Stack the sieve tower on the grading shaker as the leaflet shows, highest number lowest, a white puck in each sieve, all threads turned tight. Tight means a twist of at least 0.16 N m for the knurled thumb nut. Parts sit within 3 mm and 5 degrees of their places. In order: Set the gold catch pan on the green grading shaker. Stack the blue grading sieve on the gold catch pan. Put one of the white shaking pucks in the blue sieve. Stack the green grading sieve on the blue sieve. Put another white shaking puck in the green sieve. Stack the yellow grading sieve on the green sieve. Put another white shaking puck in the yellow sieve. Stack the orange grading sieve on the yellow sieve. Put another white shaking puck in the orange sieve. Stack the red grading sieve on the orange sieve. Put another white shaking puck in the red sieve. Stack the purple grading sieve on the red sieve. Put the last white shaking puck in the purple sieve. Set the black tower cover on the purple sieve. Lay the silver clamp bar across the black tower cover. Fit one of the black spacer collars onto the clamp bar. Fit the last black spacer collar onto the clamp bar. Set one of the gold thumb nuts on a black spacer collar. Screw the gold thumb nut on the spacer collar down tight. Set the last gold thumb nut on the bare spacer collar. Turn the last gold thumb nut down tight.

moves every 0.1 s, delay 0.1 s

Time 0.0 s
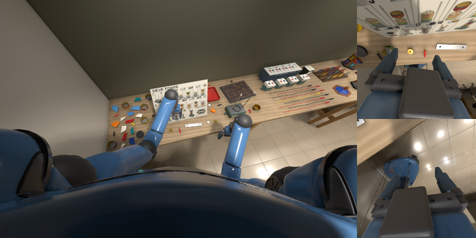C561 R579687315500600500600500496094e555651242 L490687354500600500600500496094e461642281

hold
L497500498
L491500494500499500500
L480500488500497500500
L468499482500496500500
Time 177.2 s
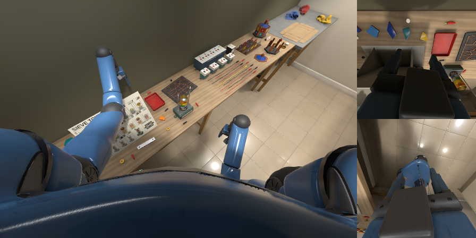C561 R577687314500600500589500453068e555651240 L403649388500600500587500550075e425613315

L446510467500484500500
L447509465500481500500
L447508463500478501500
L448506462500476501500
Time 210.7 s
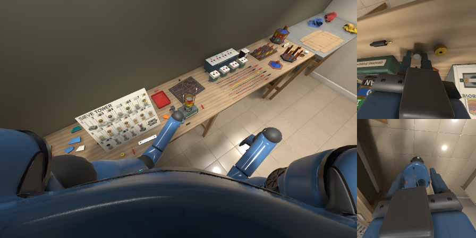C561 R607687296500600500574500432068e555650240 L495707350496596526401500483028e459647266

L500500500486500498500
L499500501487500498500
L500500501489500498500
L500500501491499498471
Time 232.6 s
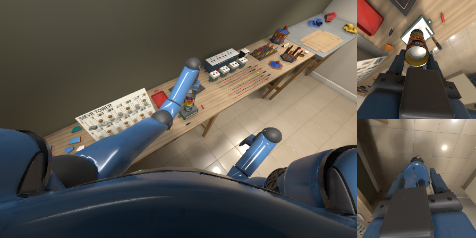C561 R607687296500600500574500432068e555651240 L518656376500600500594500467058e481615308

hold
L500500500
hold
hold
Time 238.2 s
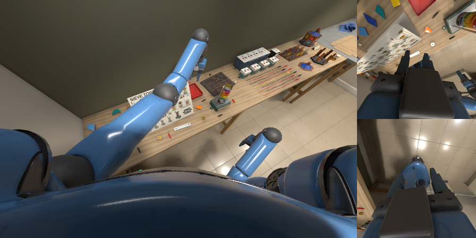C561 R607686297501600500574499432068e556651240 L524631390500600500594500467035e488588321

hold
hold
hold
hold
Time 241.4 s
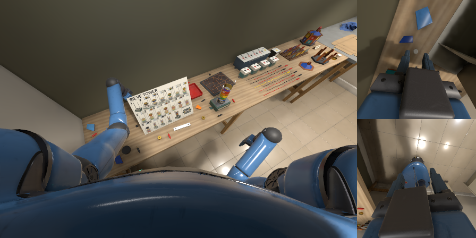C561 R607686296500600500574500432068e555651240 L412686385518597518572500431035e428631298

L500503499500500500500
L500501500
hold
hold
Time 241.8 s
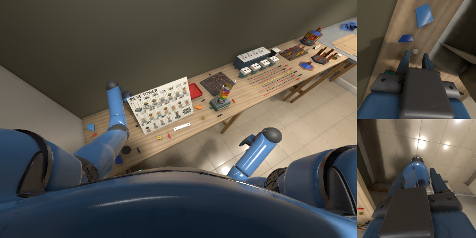C561 R607687296500600500574500432068e555651240 L412687384518597519572500431035e428631298

hold
L499504498501501499500
L498511496
L497523495
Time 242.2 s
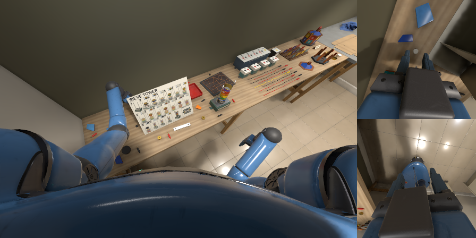C561 R607687296500600500574500432068e555651240 L411690383519596519572500430035e427631297

L497530497500499500500
L498522498
L499510500
L500504500
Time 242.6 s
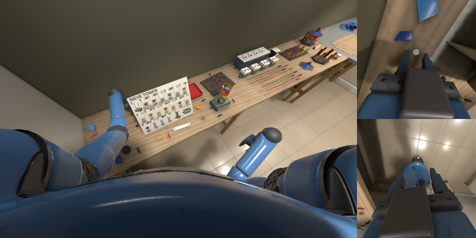C561 R607687296500600500574500432068e555651240 L411699382519596519572500431035e427631297

hold
L500501499
hold
L500500500
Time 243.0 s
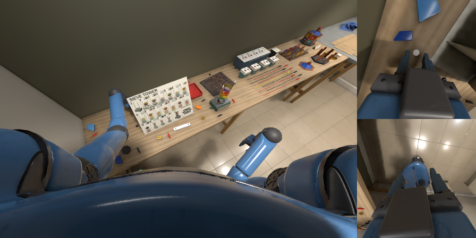C561 R607687296500600500574500432068e555651240 L411700382519596519572500431035e427631297

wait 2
L500504500
L501510500
L501513500
L500513501
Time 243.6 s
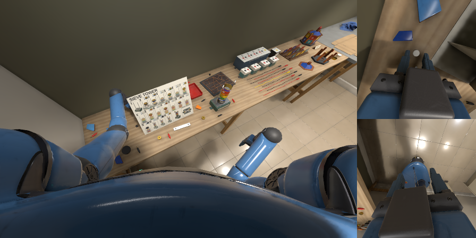C561 R607687296500600500574500432068e555651240 L411702383519596519572500431035e427631297

L500510501
L500506500500500500465
hold
hold
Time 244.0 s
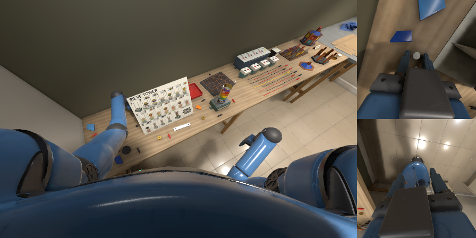C561 R607687296500600500574500432068e555651240 L411707383519596519572500431035e427629299

hold
hold
hold
L500500500
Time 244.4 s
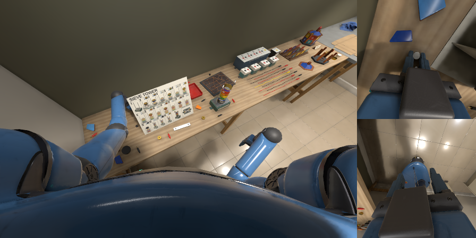C561 R607687296500600500574500432068e555651240 L411706383519596519572500431018e427630299

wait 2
L500494500
L499486499501500500500
L497476493504501497500
L493469485508502493500
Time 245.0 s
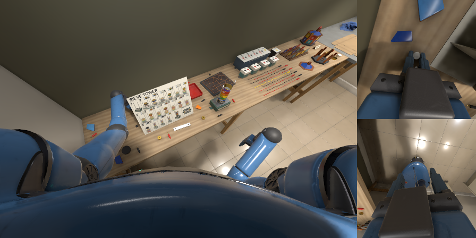C561 R607687296500600500574500432068e555650240 L411702382519596521572500431018e427632295

L488470470513503487500
L486474457516503483500
L489478448514501484500
L495479445510499489500
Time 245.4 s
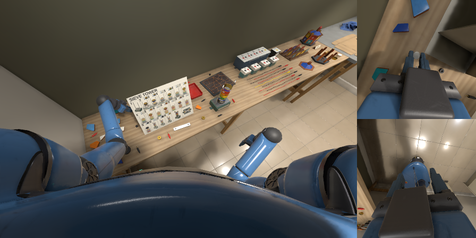C561 R607687296500600500574500432068e555651240 L406690368538585538570501429018e426643275

L507480445504496496500
L518480447498495502500
L530480451493495506500
L538481457490495508500
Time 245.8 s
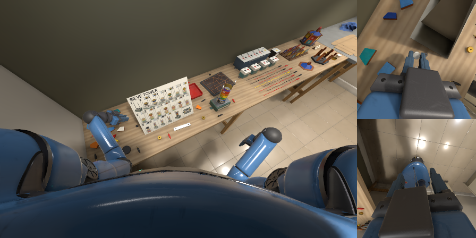C561 R607686296500600500574500432068e555651240 L410681344537582543574501433018e438649255

L546483464488496509500
L551485473486497510500
L554489484486498510500
L557494495487498510500
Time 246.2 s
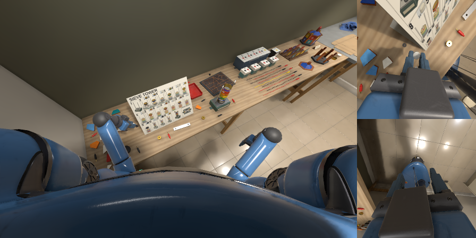C561 R607687297500600500574500432068e555651240 L431674330522593529578501438018e446651246

L559499507489497508500
L559503516492497505500
L559505520497496501500
L560506520503495497500
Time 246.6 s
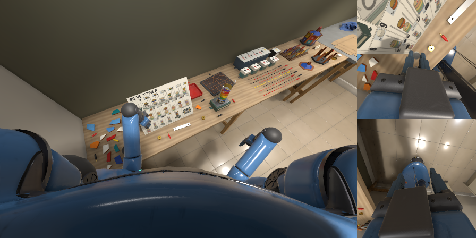C561 R607687296500600500574500432068e555651240 L453673333511598516580501440018e447650251

L562506516510493493500
L562506512516492489500
L554506509519492488500
L544504507518492489500
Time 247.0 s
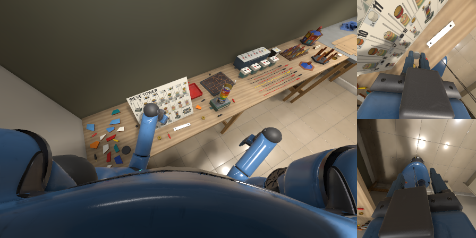C561 R607687296500600500574500432068e555651240 L482676341518593533587501450018e448650248

L530503505514494492500
L518502503509497495500
L509501501505499497500
hold
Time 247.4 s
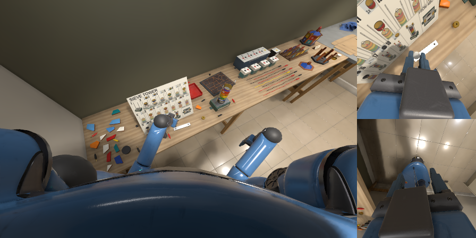C561 R607687296500600500574500432068e555651240 L493677343524583551590501457018e446651243

hold
L500500500
hold
B502494500
B506482500
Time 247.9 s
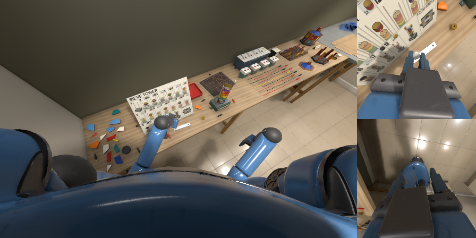C561 R607686296500600500574500432068e555651240 L494678343524582552590500457018e446651243

B510469500
B513458500
B516450499
B518444499
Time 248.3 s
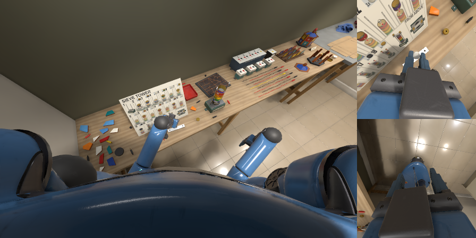C561 R607686296500600500574500432068e555651240 L494678343524582552590500457018e447651243

B519441500
B519442500
B518445499
B516451499
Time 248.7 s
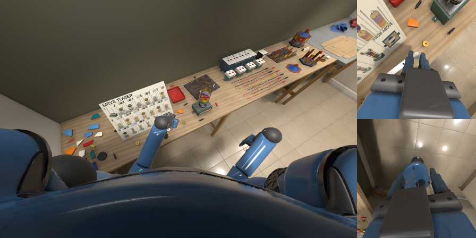C561 R607687296500600500574500432068e551651239 L493678343524582551590501457018e442651242

B513458500
B510469500
B507480500
hold
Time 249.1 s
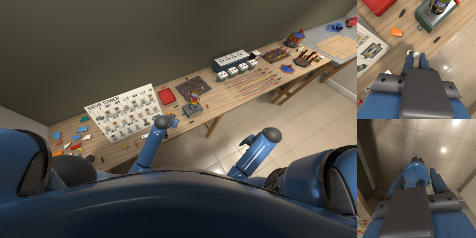C561 R606687296499600500574500432068e553650240 L493678343524582551590501457018e444650243

hold
hold
hold
hold
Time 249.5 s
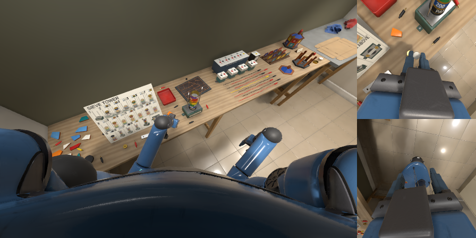C561 R607686296500600500574500432068e556651240 L494678343524582552590500457018e447651243

hold
hold
hold
hold
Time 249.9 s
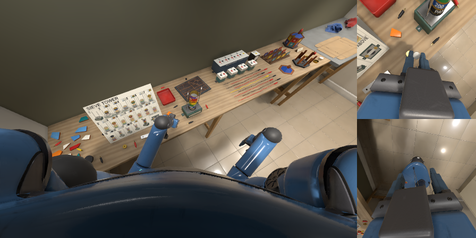C561 R606687296500600500574500432068e554650240 L493678343524582551590501457018e445650243

hold
L504498501498503500500
L511495503496507501500
L520491507494514504500
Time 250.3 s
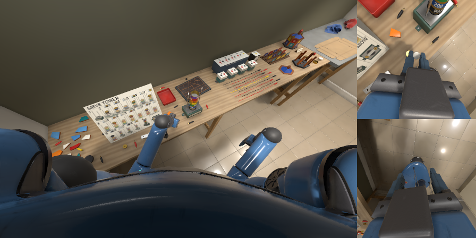C561 R607686297500600500574500432068e555651240 L495677343526583549589500454018e447651244

L527487510492521506500
L535481513490528509500
L540478514489534512500
L542475514489536514500
